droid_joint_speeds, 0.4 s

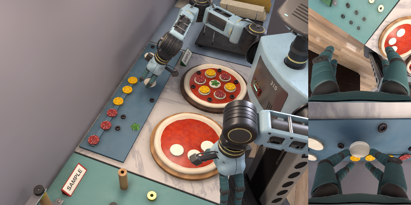R joints 96 64 -91 122 69 -93 1, 480 -278 75, 35 -24 -90, 56 83 0, 43, tips 18 -29 131, 19 30 131, -19 22 130, -19 -22 130. L joints -10 135 28 96 -45 95 -66, 417 317 267, 0 0 -100, 0 -100 0, 112, tips 19 66 131, 19 -66 131, -19 -66 131, -19 66 131. Torso joints 618. Base. Camera 676 659 964, -16 -66 -73, -98 22 2

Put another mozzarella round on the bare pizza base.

[0.02, -0.72, 0.01, -0.10, 0.10, -0.21, 0.59, 0.75, 0.000, 0.000, 0.000, 0.000, 0.000, 0.000, 0.000, 0.000, 0.000, 0.000, 0.000, 0.000, 0.00, 0.01, 0.00, -0.01, 0.01, 0.01, 0.00, 0.00, 0.000, 0.000, 0.000, 0.000, 0.000, 0.000, 0.000, 0.000, 0.000, 0.000, 0.000, 0.000, -0.005, 0.000, 0.000, 0.000]
